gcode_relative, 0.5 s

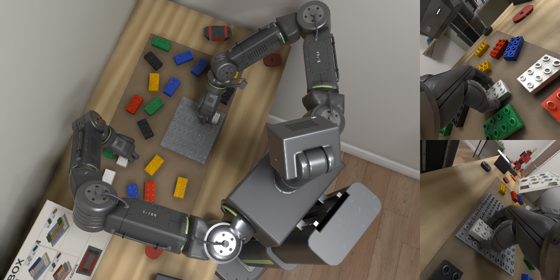R 356 -106 36, 0 0 -100, -34 94 0, 27, tips 13 19 104, 20 59 105, 5 59 105, -8 35 47, -18 35 43. L 460 188 29, 0 0 -100, 92 38 0, 27, tips 12 -19 104, 20 -59 106, 5 -59 105, -9 -36 47, -18 -35 42. Base. Camera 137 322 1346, 12 -27 -96, -73 -67 10

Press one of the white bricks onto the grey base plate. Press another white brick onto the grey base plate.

T1 G91 G1 X-0.5 Y0.1 Z-4.6 A0.0 B0.0 C0.0 S11.6
T1 M100 (thumb) 0.0 5.7 -2.5
T1 M100 (index) -0.2 -1.8 -0.3
T1 M100 (middle) 0.3 -1.7 -1.4
T2 G91 G1 X0.0 Y0.0 Z0.0 A0.0 B0.0 C0.0 S12.0
T2 M100 (thumb) 1.5 -0.8 0.8
